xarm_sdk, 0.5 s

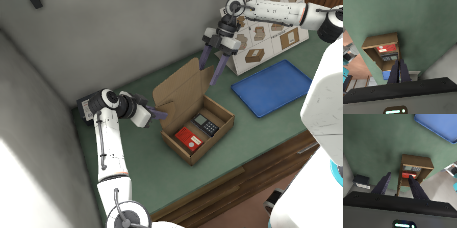R 583 -123 166, 1 58 -82, -100 2 0, 63. L 580 105 167, -2 -57 -82, 100 -3 0, 6. Base. Camera 146 326 833, 50 -30 -81, -67 -72 -15
right.set_servo_cartesian([582.5, -122.6, 165.9, -180.0, 35.3, -91.2])
right.set_gripper_position(420)
left.set_servo_cartesian([580.3, 104.9, 167.2, -179.7, 35.1, 88.6])
left.set_gripper_position(40)
base.move(0.0, 0.0, 0.0)

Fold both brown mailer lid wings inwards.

right.set_servo_cartesian([630.5, -179.0, 169.1, -167.8, 34.4, -84.3])
left.set_servo_cartesian([581.0, 105.3, 167.2, -179.8, 35.0, 88.7])
left.set_gripper_position(19)
